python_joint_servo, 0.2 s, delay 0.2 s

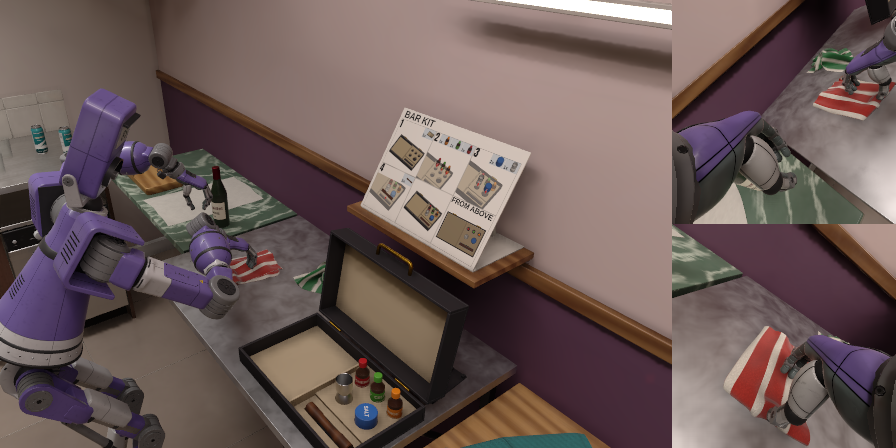R joints 80 19 -67 110 18 -101 74, 510 1 32, 5 0 -100, 99 -11 5, 54, tips 15 12 124, 21 82 125, 4 81 125, -13 81 121. L joints 109 76 -76 116 80 -61 17, 499 270 149, 0 0 -100, -91 42 0, 25, tips 15 -27 124, 21 -66 125, 4 -67 125, -12 -67 122. Torso joints 411. Base. Camera -170 -1491 1077, 51 71 -48, 81 -59 0
right.servo_j([1.394, 0.335, -1.171, 1.927, 0.309, -1.757, 1.293])
right.gripper.move(0.054)
right.move_thumb(0.015, 0.012, 0.124)
right.move_index(0.021, 0.082, 0.125)
right.move_middle(0.004, 0.081, 0.125)
right.move_ring(-0.013, 0.081, 0.121)
left.servo_j([1.902, 1.325, -1.321, 2.027, 1.399, -1.059, 0.305])
left.gripper.move(0.025)
left.move_thumb(0.015, -0.027, 0.124)
left.move_index(0.021, -0.066, 0.125)
left.move_middle(0.004, -0.067, 0.125)
left.move_ring(-0.012, -0.067, 0.122)
torso.move(0.411)
base.move(0.000, 0.000, 0.000)

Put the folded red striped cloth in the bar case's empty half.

right.servo_j([1.365, 0.338, -1.189, 1.903, 0.276, -1.715, 1.300])
right.gripper.move(0.055)
right.move_thumb(0.015, 0.012, 0.125)
right.move_index(0.021, 0.081, 0.125)
left.servo_j([1.902, 1.324, -1.321, 2.025, 1.399, -1.059, 0.304])
left.gripper.move(0.024)
left.move_middle(0.004, -0.066, 0.125)
